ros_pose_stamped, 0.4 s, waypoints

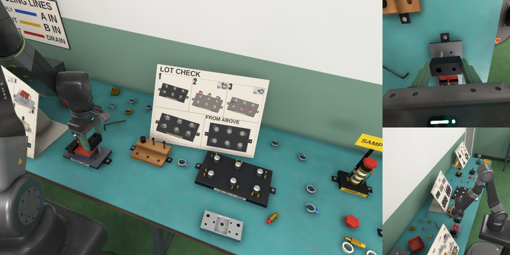R 394 79 98, 0 0 -100, -100 -1 0, 58. Base. Camera -40 -415 716, 70 23 -68, 36 -93 5
pose: {position: {x: 0.3943, y: 0.0788, z: 0.0981}, orientation: {x: -0.711, y: 0.703, z: 0.000, w: 0.001}}
gripper: {position: 0.0579}
base: {forward: 0.0000, left: 0.0000, turn_left: 0.000}

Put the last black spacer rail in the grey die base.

pose: {position: {x: 0.3944, y: 0.0794, z: 0.0896}, orientation: {x: -0.711, y: 0.703, z: 0.000, w: 0.001}}
gripper: {position: 0.0479}
base: {forward: 0.0001, left: 0.0003, turn_left: 0.000}
